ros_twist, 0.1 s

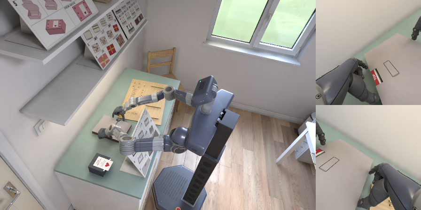R 700 32 41, -2 12 -99, 98 20 1, 58, tips 15 -3 124, 15 96 126, 6 43 74, -10 40 66, -21 39 60. L 658 242 41, 3 -12 -99, -98 -20 -1, 58, tips 16 3 124, 15 -97 125, 6 -43 74, -10 -40 66, -21 -39 59. Base. Camera -104 936 1422, 31 -64 -70, -85 -52 9

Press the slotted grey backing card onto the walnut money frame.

right_twist: {linear: {x: -0.004, y: 0.013, z: -0.001}, angular: {x: 0.00, y: 0.00, z: 0.00}}
right_gripper: {position: 0.057}
right_thumb: {thumb_x: -0.005, thumb_y: 0.009, thumb_z: 0.000}
right_index: {index_x: 0.000, index_y: 0.000, index_z: 0.000}
right_middle: {middle_x: 0.000, middle_y: 0.000, middle_z: 0.000}
right_ring: {ring_x: 0.000, ring_y: 0.000, ring_z: 0.000}
right_little: {little_x: 0.000, little_y: 0.000, little_z: 0.000}
left_twist: {linear: {x: -0.001, y: -0.017, z: 0.000}, angular: {x: 0.00, y: 0.00, z: 0.00}}
left_gripper: {position: 0.058}
left_thumb: {thumb_x: 0.000, thumb_y: 0.000, thumb_z: 0.000}
left_index: {index_x: 0.000, index_y: 0.000, index_z: 0.000}
left_middle: {middle_x: 0.000, middle_y: 0.000, middle_z: 0.000}
left_ring: {ring_x: 0.000, ring_y: 0.000, ring_z: 0.000}
left_little: {little_x: 0.000, little_y: 0.000, little_z: 0.000}
cmd_vel: {linear: {x: 0.000, y: 0.000}, angular: {z: 0.00}}
